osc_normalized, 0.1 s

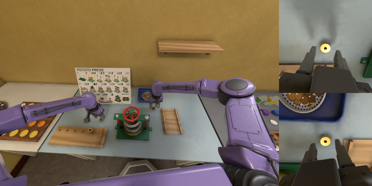R 524 -167 48, 0 0 -100, 6 -100 0, 46. L 470 243 48, 0 0 -100, -35 -94 0, 46. Base. Head -6 49. Camera 128 -8 669, 66 -7 -75, -11 -99 0

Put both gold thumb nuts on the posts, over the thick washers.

[-0.002, 0.000, -0.042, 0.000, 0.000, 0.000, 0.02, 0.001, 0.001, -0.042, 0.000, 0.000, 0.000, 0.02, 0.000, 0.000, 0.000, 0.000, 0.000]
